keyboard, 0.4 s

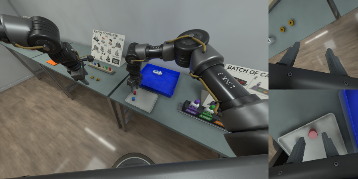R 5 491 449, 0 100 0, 67 -1 74, 40. L -297 364 427, -3 94 34, 27 34 -90, 62. Base. Camera 547, 0 74 67, 100 0 0

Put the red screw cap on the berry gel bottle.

R> a1 f26 x3
